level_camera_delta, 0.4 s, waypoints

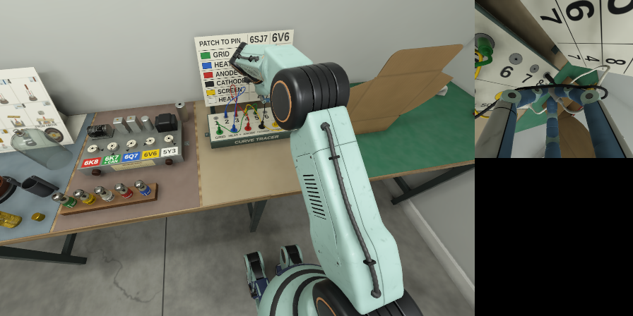R 169 490 651, 59 76 28, 69 -65 30, 13, tips 0 -19 147, 12 3 145, -12 3 145. Base. Head -10 56. Camera 621, 0 83 56, 100 0 0

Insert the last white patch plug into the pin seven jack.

R499525501500500500487t500500501i490499495m511499494 B500500500
